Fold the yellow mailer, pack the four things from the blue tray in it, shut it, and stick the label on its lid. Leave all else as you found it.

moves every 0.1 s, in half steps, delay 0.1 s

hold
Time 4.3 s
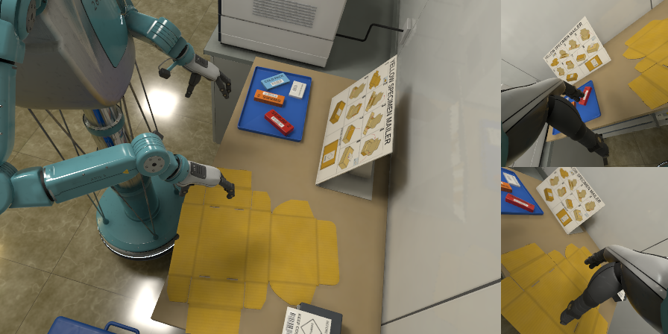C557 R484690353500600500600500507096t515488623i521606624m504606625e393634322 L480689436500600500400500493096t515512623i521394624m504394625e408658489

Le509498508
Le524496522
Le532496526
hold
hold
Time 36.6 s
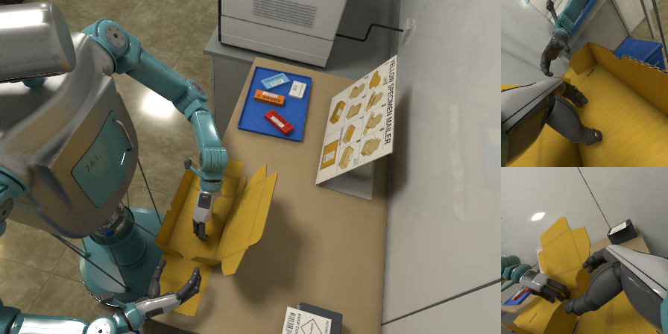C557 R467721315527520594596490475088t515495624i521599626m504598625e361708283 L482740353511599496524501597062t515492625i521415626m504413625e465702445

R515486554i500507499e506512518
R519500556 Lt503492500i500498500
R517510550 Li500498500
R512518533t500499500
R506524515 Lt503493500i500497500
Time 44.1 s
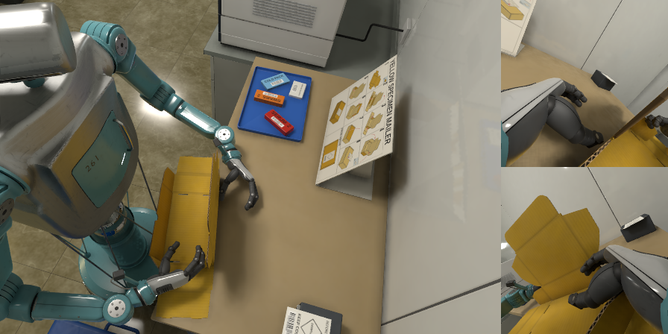C557 R471729329528518594595483475050t515514625i521578625m507580626e365714294 L503736370469528409405501532069t515495624i521411625m504411625e435715460

Rm493496499
Rm494496500
hold
Rm496498500
Rm497499500
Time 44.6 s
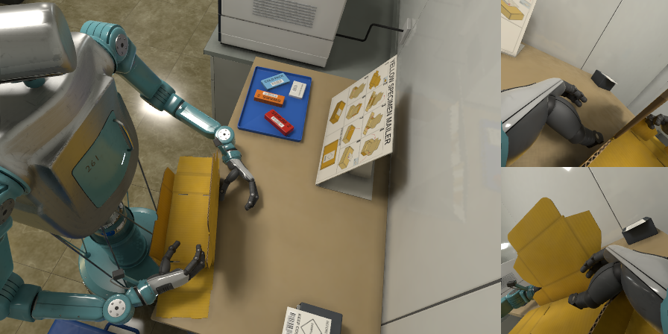C557 R471727329528518594595480475048t515514625i521578625m502577625e365715294 L504736370469528409405501532069t515495624i521411625m504411625e435715460

hold
R498516497506500511500 L508500484
R498524497508500517500m498500500 L520498463
R496526495506500518500 L519498466
L511500484
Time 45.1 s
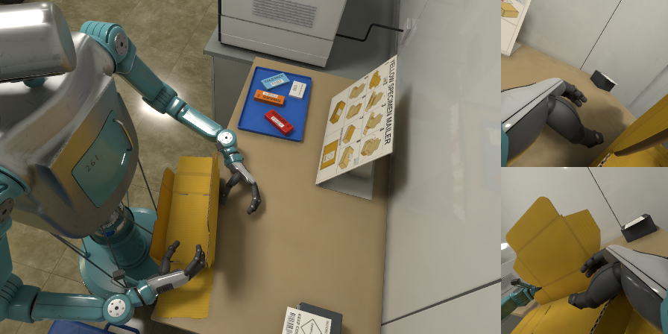C557 R471728329527517595596485475049t515514625i521578625m505579625e365714292 L506736365469528409405501532069t515495624i521411625m504411625e438715456

hold
hold
L489502526
R499522498506502511500t500501499 L472506563
R499522498 L485504586
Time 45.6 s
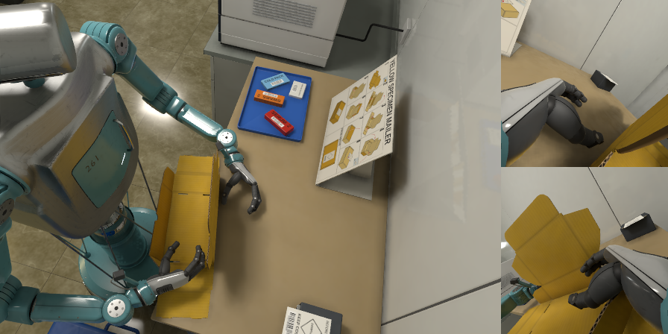C557 R471728329528518595596485475049t515515625i521578625m506580626e365714292 L503736371470528409405501532069t515495624i521411625m504411625e435715460

Rm494497499 L512500593501500502500
L497488592506500501500
Rt500499500m493497499 L454476592509500498500
L420476587506502498500
L410486583
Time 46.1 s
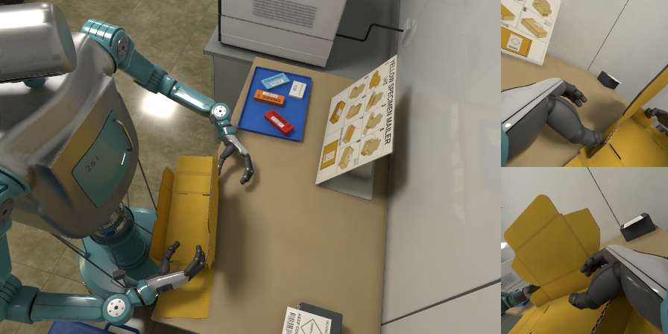C557 R471728329528518594596485475048t515515624i521578625m505579625e365714293 L497733394470532410405500531068t515495624i521411625m504411625e428710475

Rm493497500 L406498575497502502500
L403504570492500503500
Rm492497500 L392508556491500504500
L379512535e388464504
L397512499e414472495
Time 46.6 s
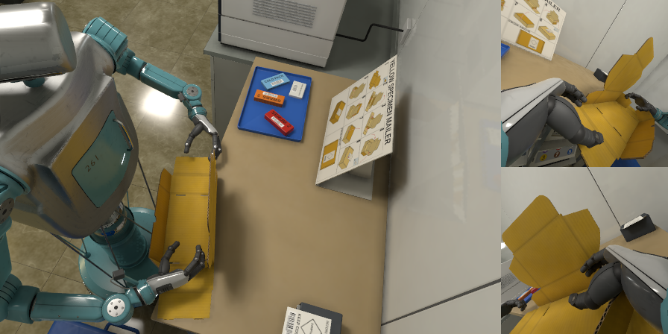C557 R471728329528518594595485475049t515515624i521578625m504579625e365714293 L466733413470529409405500531069t515495624i521411625m504411625e394699486

Rm493496500 L433508460e449490486
L482506439e495514484
L524504435e534530485
L551506434e560538483
L562510433e569542476
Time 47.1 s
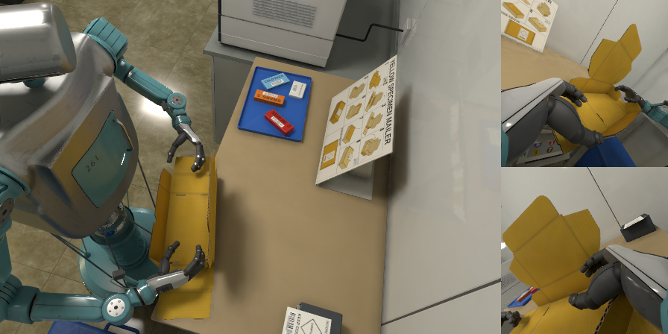C557 R471728329528518594595484475049t515515624i521578625m504579626e365714293 L461734401469528409405500532069t515495624i521411625m504411625e391700483

L539510426500500500500e554536472
Rm493496499 L504506415
R498524497 L468500424
L448496447
Rm493497499 L457496470
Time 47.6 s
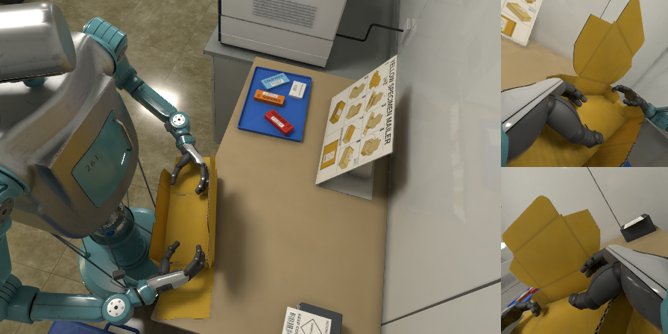C557 R471728329528518594595484475048t515515624i521578625m504578625e365714293 L461735381469528409405500532069t515495624i521411625m504411625e399708476

L483498488
hold
hold
Rm494498500 L525504516
L560506543
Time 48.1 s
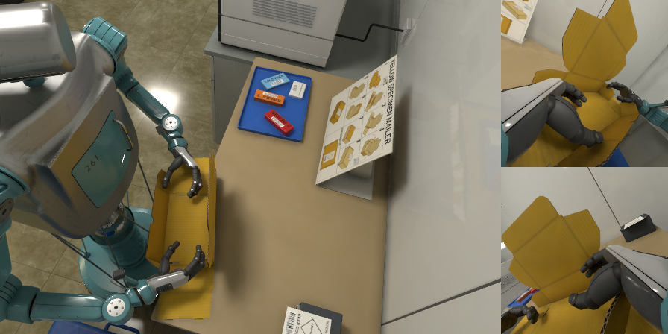C557 R471727329528518594595484475048t515515624i521578625m504578625e365714293 L459735379469528409405500532069t515495624i521411625m504411625e397708476

L562504573500498500500
L538500597502492499500
L529490608504482499500
L540476607504472499500
L536478575504476499500
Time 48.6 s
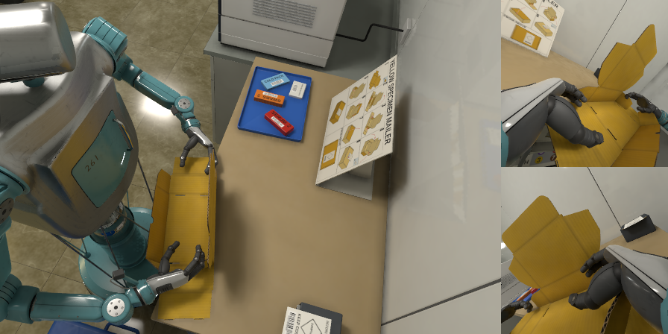C557 R471728329528518594595484475049t515515624i521578625m504579625e365714293 L473733406481530407402500520069t515495624i521411625m504411625e396702484

L517490530
L507498502
hold
hold
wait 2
L502500496
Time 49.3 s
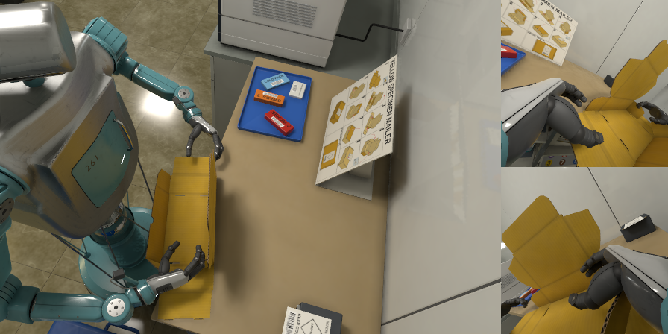C557 R471728329528518594595484475049t515515624i521578625m504579625e365714293 L475732410485531406401500515069t515495624i521411625m504411625e394700485

hold
hold
hold
Rm495498500 Le508490514
Le520480530
Le526474535
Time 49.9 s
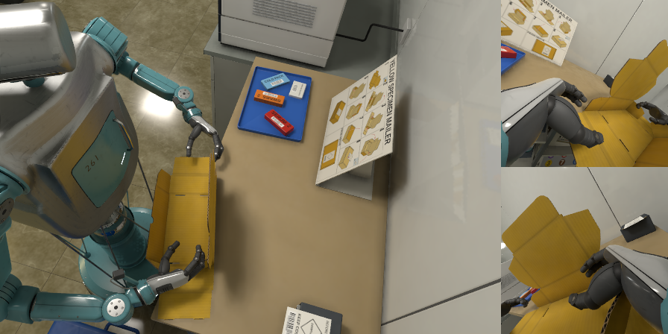C557 R471728329528518594595484475049t515515624i521578625m504579625e365714293 L475731409485531406401500515069t515495624i521411625m504411625e395700486

Le526476531
L492502476506492501500e518476527
Rm494497499 L478504441513482498500e530472530
L475498424514478495500e573464540
L480496433514478495500e601472532
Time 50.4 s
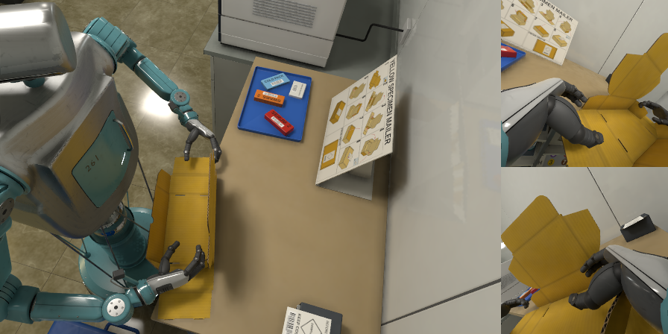C557 R471728329528518594595485475049t515515624i521578625m504579625e365714293 L473732404491535407400500509069t515495624i521411625m504411625e402693494

L486502445514478495500e582498506
Rm494497500 L489512438516478498500e551536472
L492512423517476500500
L497514412517476500500
L500518410516476501500
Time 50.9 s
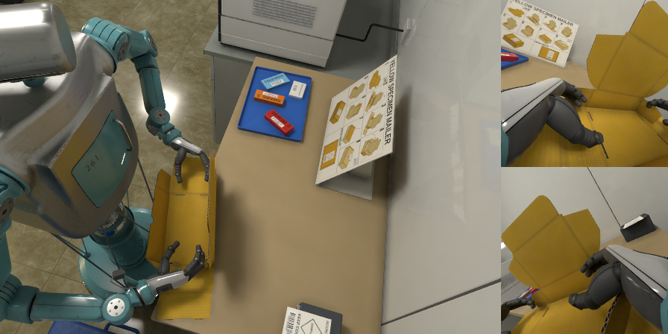C557 R471728329528518594595485475049t515515624i521578625m504579625e365714293 L470734383514549414401504486069t515495624i521411625m504411625e419702487

L502516423514476499500
L506510441514476499500
L516506468510484500500
L529504488
R500524500506504511500 L536502501500504500500
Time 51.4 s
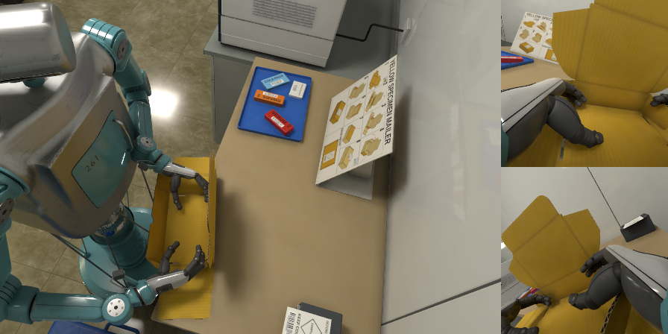C557 R471728329528518594595485475049t515515624i521578625m504579625e365714293 L472737369529557424405507469069t515495624i521411625m504411625e415715468

R500524503506512511500 L535500504500512500500
R499524506507516512500 L532500503500516500500
R500524507507516512500 L532502503498516501500
R500524507506516511500 L531502502500516500500m500498500
R501524504506516511500m493496499 L530500500500516500500
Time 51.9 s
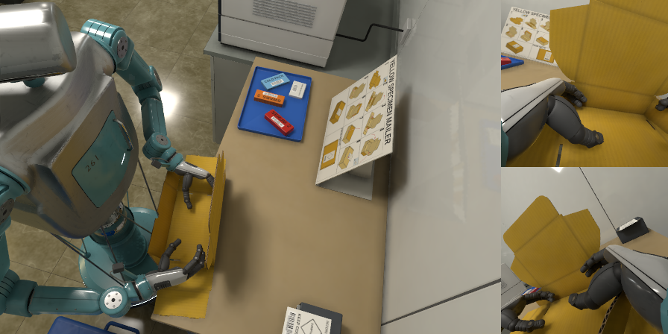C557 R472728330537518591593485466049t515515624i521578625m504579625e362714296 L480737369522557421403507478068t515495624i521411625m504412625e425712472

R501524504507516512500 L530500500500516500500
R499524506508516511500 L530502500500516500500m500498500
R499524506507516510500 L529502498500514500500
R501524504507516510500m494496500 L529500498501514502500m501497500
R500524503508512511500 L522500499501510502500
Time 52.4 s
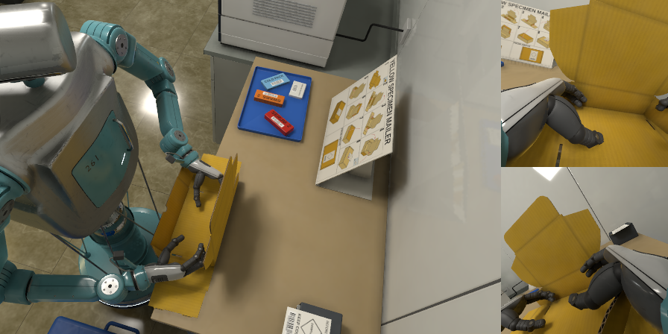C557 R473728332549518585587484453049t515515624i521578625m504579625e358715302 L487737370510557418401507492069t515495624i521411625m504412625e436707476

L510502500500504500500
Lm500497500
hold
Rt500498500i500502500m494497499 Lt500498500i500502500m499500500
Rt500493500i500508500m493503500 L494498502t500495500i500506500m500504500
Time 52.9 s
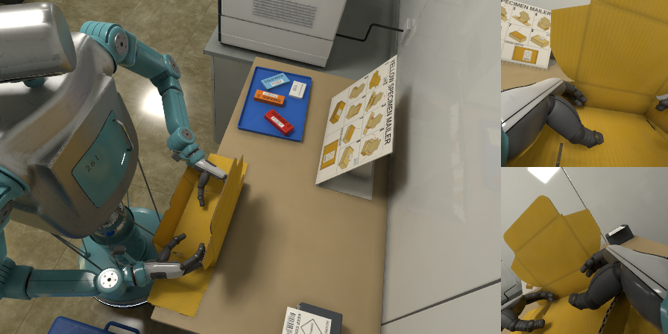C557 R474728333553518583585485449049t515515624i521578625m504580626e357715304 L489737370506557418400507497069t515495624i521411625m505411625e439705477

Rt500492500m493505499 L484496509m500505500
Rm493505500 L488496521497508502500t500495500m500505500
Rm493504499 L502494536492520503500i500502500m500501500e522450549
R499520496m493502500 L520488560488528504500t500489500i500507500m500503500e536420568
R499516496m493501500 L532486586485532506500t500499500i500500501m500501500e528408574
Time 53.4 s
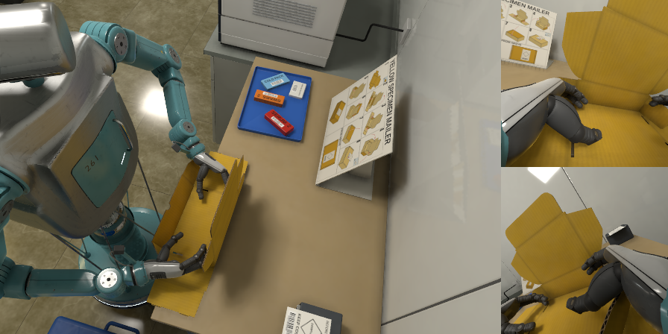C557 R473728333553518583585485449064t515507624i521586625m504587625e357715304 L487735376498554416400506506058t515489624i521417625m504415625e440700483

R499510496 L541482604478534511500t500501500i500499500e498428561
R499500496 L544480609475536514500e468470537
R499492496m494499500 L522488596478528514500e452506516
R499486496m495499500 L490500577481518512500i500499500e445520506
R499482496m498499500e504482449 L441506562483508508500e425508516
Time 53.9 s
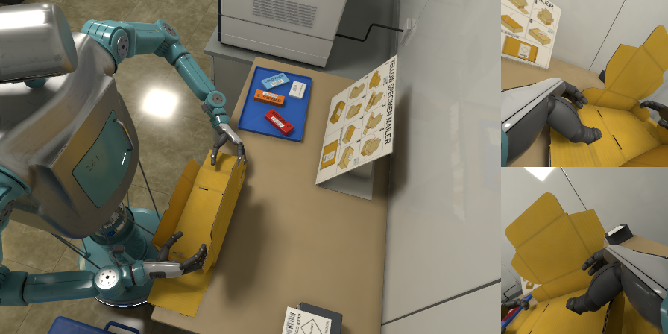C557 R473725332553518583585489448065t515507624i521586625m498587625e357713296 L493730404468534411406500534056t515489624i521418625m504417625e434688496

R499478498m500499500e510478443 L395510556486504505500e400490527
R500480500497492502500m504500500e520472427 L407508540
R503482500488482504500m506500500 L456504515
R504486499482476506500
R504484502476470508500m503500500
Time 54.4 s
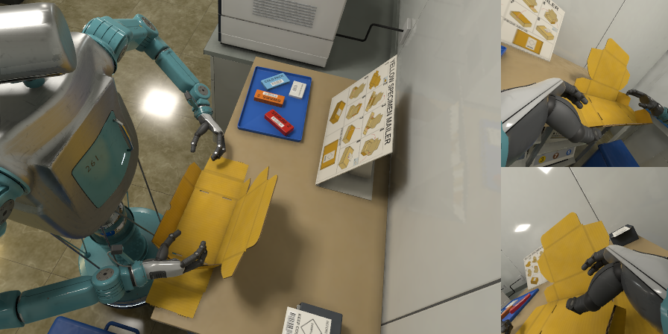C557 R473721332545523586589488456065t515507624i521586625m502587625e360708283 L477732412467528410406500535057t515489624i521417625m504417625e419686501

R504478505468458511500
R506474508462448513500m501500500
R506476511458444514500
R505478514457444512500
R505482516458444514500
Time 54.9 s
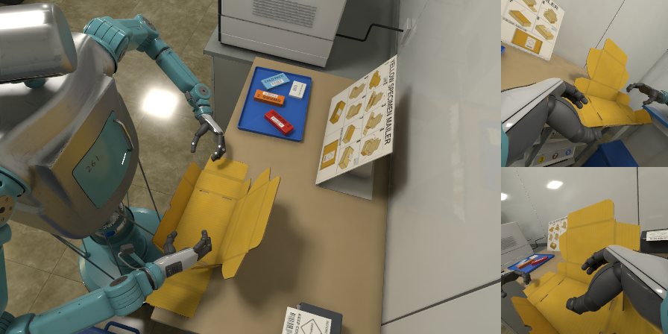C557 R473716334503555583600491501065t515507624i521586625m504587625e377701269 L477732412466528410406500535057t515489624i521417625m504417625e420686500

R507486520457446510500
R510492523458448491500
R511498532462450473500
R514504539464450465500
R518508544464452462500
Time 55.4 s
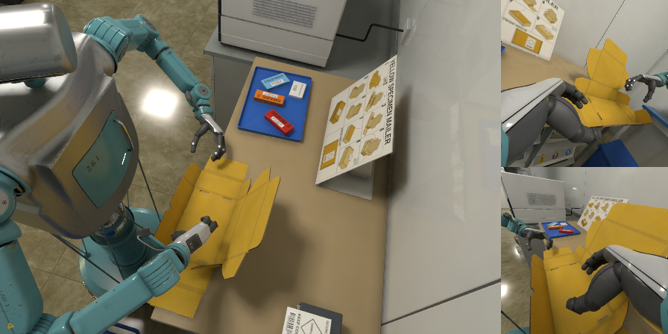C557 R474715340477583550587494550065t515507624i521586625m504587625e403696267 L477732412466528410406500535057t515489624i521417625m504417625e420686500

R522510549464452462500
R522514549464452462500
R520520543464452462500
R515524534465454464500
R512528523470458467500
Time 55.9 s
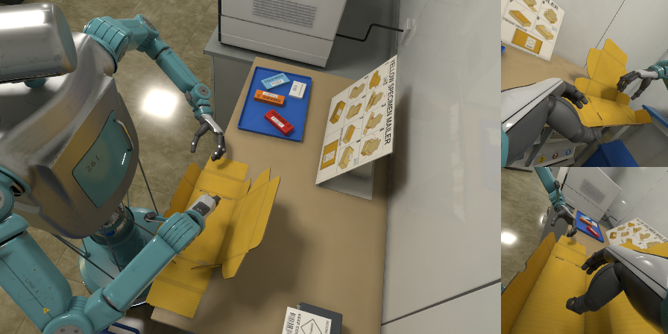C557 R481721351498600508548494587065t515507624i521586625m504587625e423694277 L477732412466528410406500535057t515489624i521417625m504417625e420686500

R511538512476468475500
R514558502488484487500
R515574496
R509576496
R506566498
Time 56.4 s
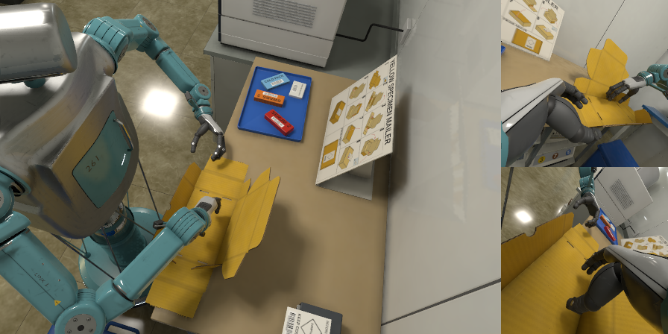C557 R484734351510600498534499594065t515507624i521586625m504587625e424696280 L477732412466528410406500535057t515489624i521417625m504417625e420686500

R503552500
R500538500
R498534494t500503501
R498536494t500504501
Rt500505501i500501501
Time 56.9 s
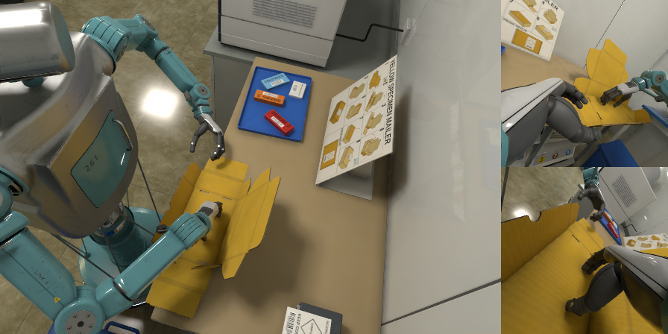C557 R485740352510599498535498594067t515503624i521585625m504587625e422698282 L476732412466528410406500535057t515489624i521417625m504417625e420686500

Rt500506501i500502501
Rt500507501i500503501
Rt500508501
Rt500508501i501504500
Rt500509501 L506500501
hold
R498536494t500507501
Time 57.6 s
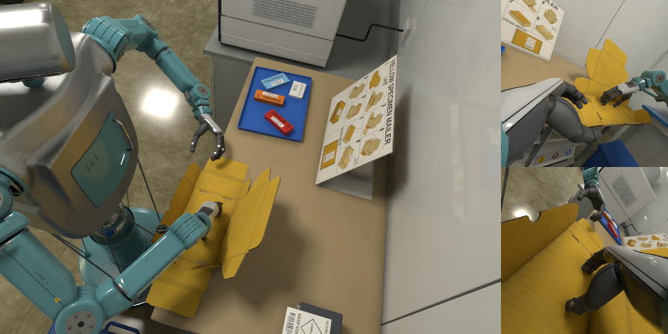C557 R485740352510599498535499594067t515504624i521586625m504587625e422698282 L476731412466528410406500535057t515489624i521417625m504417625e420686500

Rt500507500i500498500m500498500
Rt500510500i500495500m500497500 L502502499
Rt500516499i500491500m500495499 L465516506e458510497
Ri500492500 L415536516e402520486
Rt500513500i500495500m500499500 L408538507e399522478
Rt500511500i500496500m500502500 L436524485500502500500e437516480
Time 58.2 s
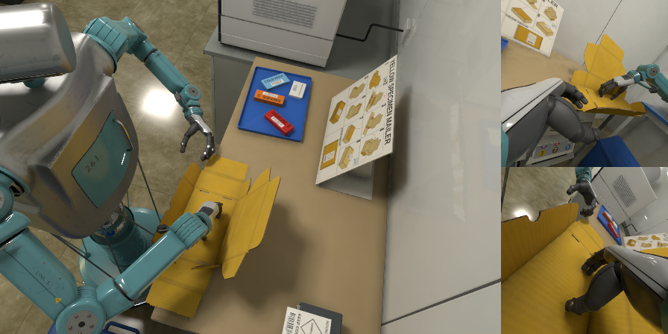C557 R485740352510599498535498594064t515504624i521585625m504582625e422698282 L462737414467528410406500535057t515489624i521417625m504417625e405689498

Rt500508500i500497500 L470508457
Rt500507500i500498500m500502500 L491496434
Rt500507501i500499501 L521484434
Rt500506501i500500501m500502501 L553472450
Rt500505501 L560470450
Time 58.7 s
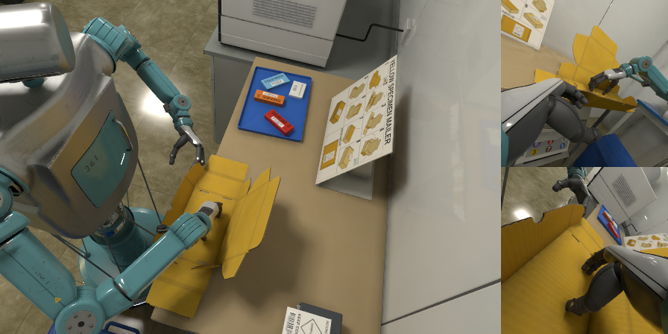C557 R485740352510599498535498594066t515504624i521585625m504585625e422698282 L461736401466528410407500536057t515489624i521417625m504417625e405693495

Rm500501500 L546476435
L518488424
L487498422i501498500e540518480
Rt500507500 L462510436e515516484
Ri500499500 L449518456
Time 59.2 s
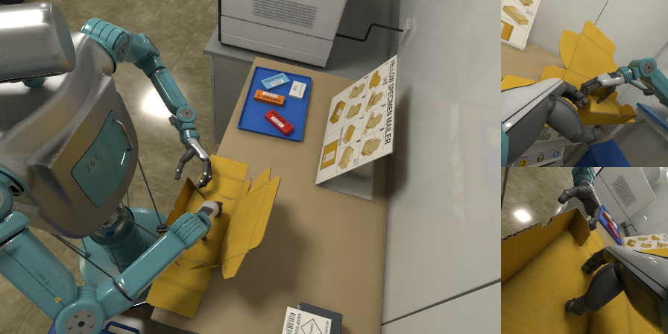C557 R485740352510599498535498594067t515503624i521585625m504586625e422698282 L466732384465528410407500536057t515489624i521417625m504417625e420697492

L461514474m500501500
Ri501500500 L483508490
Rt500506501
Rt500505501 L504502499
L534506502
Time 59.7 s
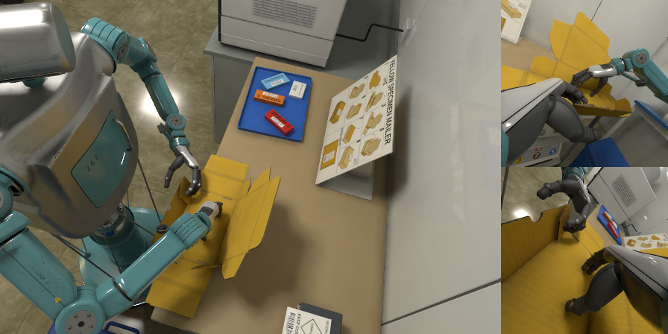C557 R485740352510599498535498594067t516503624i521585625m504586625e422698282 L459734379466528410407500536057t515489624i521417625m504416625e418700489

Ri500501500 L572512503
L587510502
L578506501
Rt500505500 L551502524
L529498556
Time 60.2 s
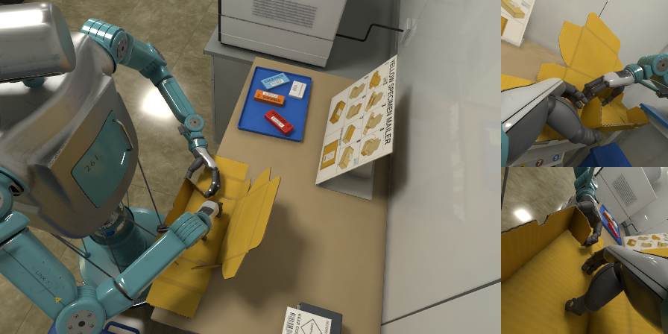C557 R485740352510599497535499594067t515504624i521585625m504586625e422698282 L476735382465528410407500536060t515492624i521417625m504417625e427702486

L531496574503500500500e491472532
Rt500504501 L554490572506500498500e518466531
L585480556512500496500
L610474540518500494500
L620476523527500490500
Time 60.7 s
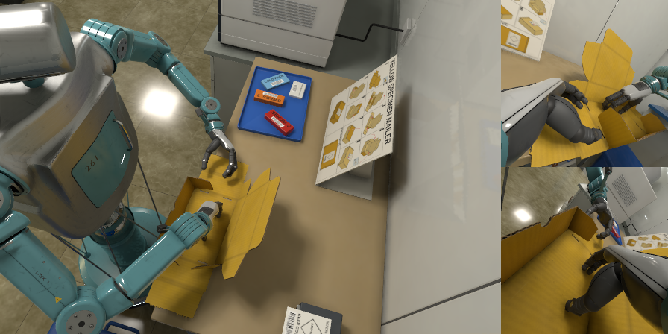C557 R485740352510599497535499594067t515503624i521585625m504586625e422698282 L493732399466536413407500536057t515490624i521417625m504417625e435693492

L619482509533500488500
L625494487532498489500
L630512463526498491500
L610522447518500491500
L575526444511500494500
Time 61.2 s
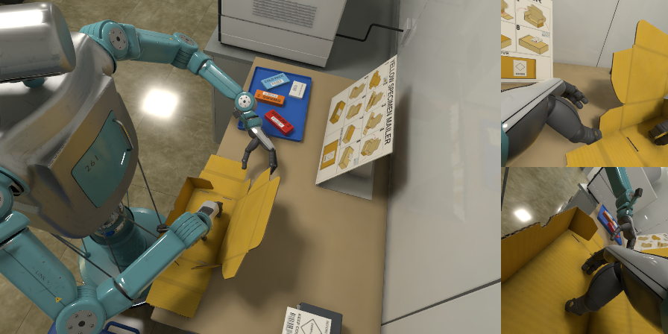C557 R485740352510599497535499594067t515503624i521585625m504586625e423698282 L523732396470558424407500536057t515489624i521417625m504417625e455689484

L529526438492498503500
L490522430468498514500
L463516450457498522500
L450510483459498528500
L437500492474498529500e458518521
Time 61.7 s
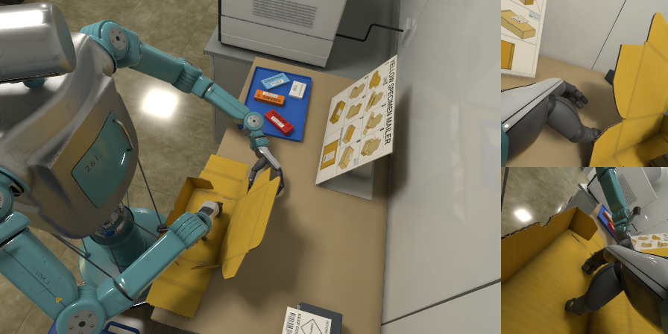C557 R485740352510599497535499594067t516503624i521585625m504586625e423698282 L522736381465534413407495536057t515489624i521417625m504417625e456702467

L424492479494498525500e472492546
Rt500505500 L434494452502500516500e490488527
L461500424t501502500
L498508417500500500500t501503500
L525516426
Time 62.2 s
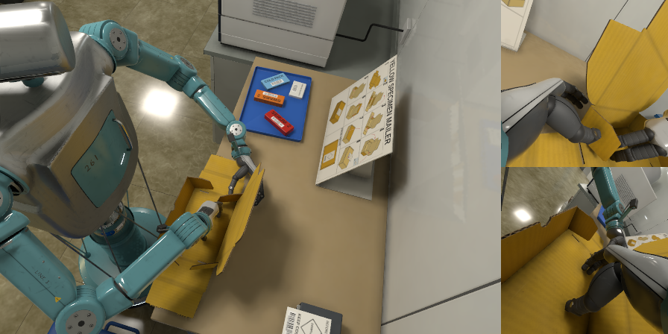C557 R485740352510599497535499594065t516505624i521586625m504583625e422698282 L509734368462527412408485536060t514493624i521417625m504417625e455702468

Rm500503500 L523516448
L515510476t501498501
Lt501497501
hold
L492498516500500497500
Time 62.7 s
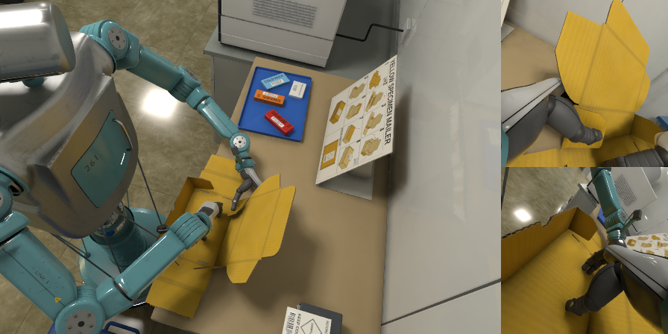C557 R485740352510599498535499594067t515504624i521586625m504586625e422698282 L512736361462527412408486536059t516491625i521417625m504417625e458703461

L476492535498500494500t500498500
L464492549497500492500
L457494550496500495500t499499499
L459498538498500497500t499500499
L466500528
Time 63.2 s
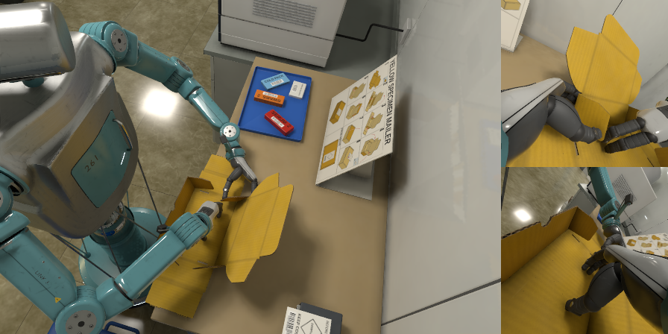C557 R485740352510599498535499594067t516504624i521586625m504586625e422698282 L502734372463528411407491536057t515488624i522415625m504417625e448703473

L490502530t500501500i499502500
L516502538i499503500e495492516
L527502550500498500500i499503500
L524498562498496497500i500502500
L492492569497494492500i501500500
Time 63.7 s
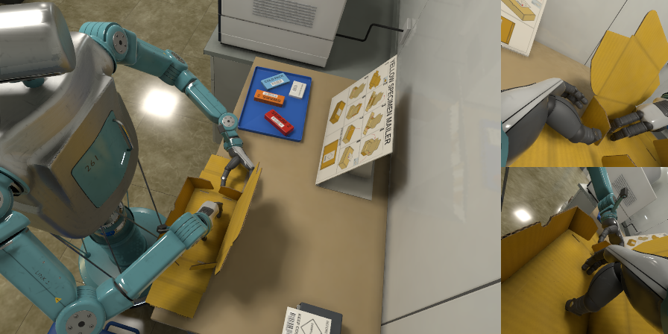C557 R485740352510599498535499594067t516504624i521586625m504586625e422698282 L503734382465528411407492535057t515489624i521418625m504417625e446701478

L455484566496490488500
L455486546497492490500i500499500
L482494519496496495500
hold
hold
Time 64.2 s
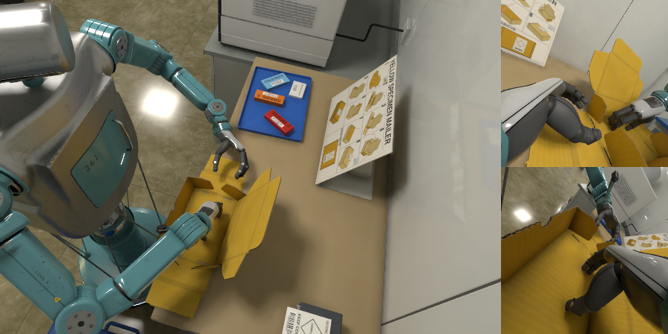C557 R485741352510599498535499594067t515504624i521586625m504586625e422698282 L496731394472528408404500529057t515489624i521417625m504417625e432699487

L502502499
hold
L499494498499500498500t500504500i500496500m500496500
L490466493491500494500t500509500i500491500m500490500
L480446487486502491500t500515500i500486500m500485500
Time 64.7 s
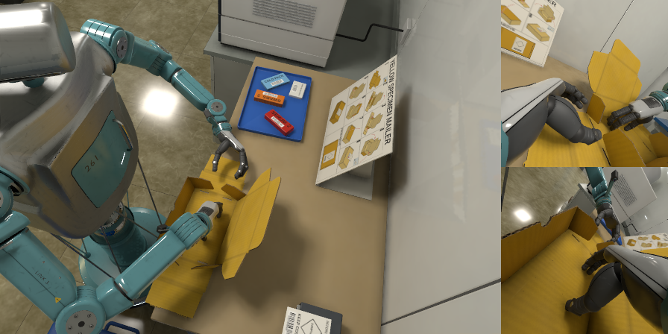C557 R485740352510599498535499594067t515504624i521586625m504586625e422698282 L495727394472525407404503529064t515492624i521413625m504414625e430700487

L477450480483502490500t500517500i500484500m500483500
L480466467483500490500t500515499m500485500e480520483
L482482453490500493500i500492499e494520479
L485496446i500496499
L487506450
